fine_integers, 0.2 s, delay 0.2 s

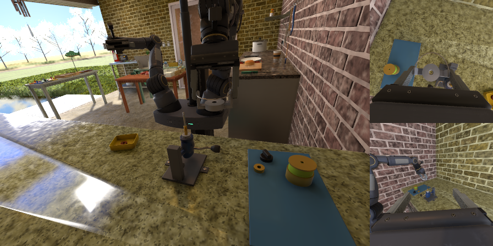R 283 -215 391, 62 78 -9, 79 -62 4, 110. L 577 311 256, 49 9 -87, 18 -98 0, 86. Base. Camera 968 417 385, -80 -40 -45, -40 91 -11
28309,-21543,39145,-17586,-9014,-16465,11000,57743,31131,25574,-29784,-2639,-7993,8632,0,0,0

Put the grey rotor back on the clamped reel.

28283,-21571,39147,-17590,-9021,-16470,11000,55177,22053,24872,-30122,-964,-8162,7636,-6,-14,-5
